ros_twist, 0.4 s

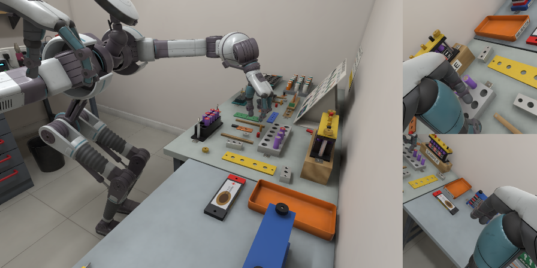R 341 -542 1161, 1 0 -100, 100 1 1, 119, tips 21 -14 152, 30 130 154, 6 130 155. L 788 -105 920, 0 1 -100, -73 69 0, 17, tips 21 -32 154, 23 -85 155, 9 -54 93. Base. Camera 733 -971 1296, -16 86 -49, 98 20 2

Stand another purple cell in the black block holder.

right_twist: {linear: {x: 0.000, y: 0.000, z: 0.000}, angular: {x: 0.00, y: 0.00, z: 0.00}}
right_gripper: {position: 0.119}
right_thumb: {thumb_x: 0.000, thumb_y: 0.000, thumb_z: 0.000}
right_index: {index_x: 0.000, index_y: 0.000, index_z: 0.000}
right_middle: {middle_x: 0.000, middle_y: 0.000, middle_z: 0.000}
left_twist: {linear: {x: 0.204, y: -0.004, z: -0.017}, angular: {x: 0.01, y: 0.01, z: -0.45}}
left_gripper: {position: 0.017}
left_thumb: {thumb_x: 0.000, thumb_y: 0.000, thumb_z: 0.000}
left_index: {index_x: 0.000, index_y: 0.000, index_z: 0.000}
left_middle: {middle_x: 0.000, middle_y: 0.000, middle_z: 0.000}
cmd_vel: {linear: {x: 0.000, y: 0.000}, angular: {z: 0.000}}
